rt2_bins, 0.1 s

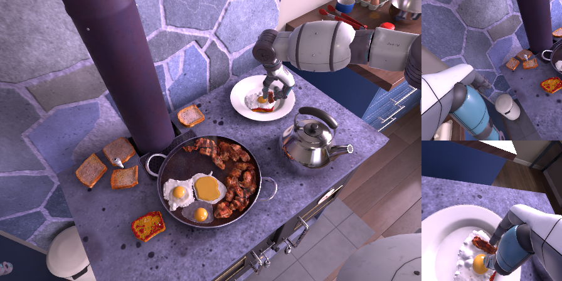R 813 -415 53, 18 26 -95, -56 -77 -31, 10, tips 21 36 153, 23 80 155, 9 54 92. L 515 481 334, 0 0 -100, -100 0 0, 119, tips 21 14 152, 30 -130 154, 6 -130 154. Base. Camera 268 185 839, 52 -28 -80, -56 -82 -7

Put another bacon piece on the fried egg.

0 129 129 128 128 128 128 233 128 128 128 128 128 128 128 128 128 128 128 128 128 128 128 0 128 128 128 128 128 128 128 128 128 128 128 128
